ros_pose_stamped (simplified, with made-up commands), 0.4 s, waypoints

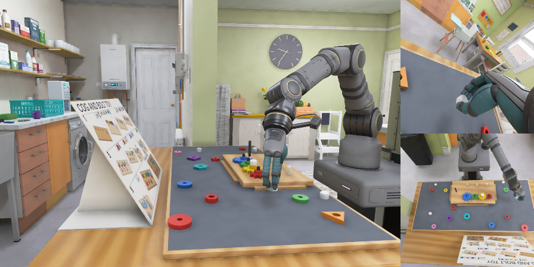R 509 348 80, 1 0 -100, 58 81 1, 14, tips 13 25 104, 18 51 105, 4 52 105. Base. Camera 720 882 265, -10 -98 -14, -100 10 1
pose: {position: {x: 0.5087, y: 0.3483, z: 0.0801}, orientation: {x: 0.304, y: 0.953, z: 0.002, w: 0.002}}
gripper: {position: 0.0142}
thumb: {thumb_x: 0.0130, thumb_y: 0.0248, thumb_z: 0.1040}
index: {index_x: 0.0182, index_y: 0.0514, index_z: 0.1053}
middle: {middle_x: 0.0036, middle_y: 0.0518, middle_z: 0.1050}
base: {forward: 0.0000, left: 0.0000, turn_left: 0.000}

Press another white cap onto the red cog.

pose: {position: {x: 0.4922, y: 0.2415, z: 0.1005}, orientation: {x: 0.304, y: 0.953, z: 0.000, w: 0.001}}
gripper: {position: 0.0005}
thumb: {thumb_x: 0.0137, thumb_y: 0.0354, thumb_z: 0.1008}
index: {index_x: 0.0170, index_y: 0.0434, index_z: 0.1023}
middle: {middle_x: 0.0037, middle_y: 0.0475, middle_z: 0.1032}
